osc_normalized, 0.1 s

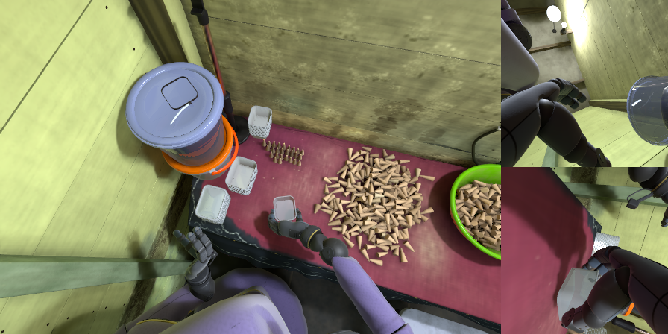R 328 -361 31, 76 -29 -58, 35 94 -1, 59, tips 18 2 106, 26 77 106, 7 77 106. L 371 -101 239, 86 9 51, 39 53 -75, 83, tips 17 11 104, 26 -92 106, 7 -92 106. Camera 222 -247 856, 34 -10 -94, -47 -88 -7

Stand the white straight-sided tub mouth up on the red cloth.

[0.000, 0.000, 0.000, 0.000, 0.000, 0.000, -0.36, 0.003, -0.016, 0.000, 0.000, 0.016, 0.000, 0.000, 0.010, 0.000, 0.000, 0.000, 0.000, 0.000, 0.000, 0.000, -1.00, 0.000, 0.000, 0.000, 0.000, 0.000, 0.000, 0.000, 0.000, 0.000]
